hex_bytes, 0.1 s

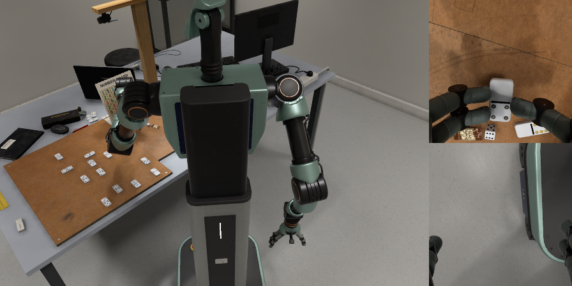R 290 1347 892, 0 100 0, -100 0 3, 126, tips 0 -75 146, 12 74 147, -12 74 147. L -415 1005 1338, 5 100 -3, -85 5 52, 18, tips 0 18 129, 12 -17 131, -12 -17 131. Base. Camera 1793, -2 64 77, 100 3 0

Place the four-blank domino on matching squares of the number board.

8008008008008008000008008008008008008008008008006DA7A280480A81C934F9F800800800800800800800800800800800800
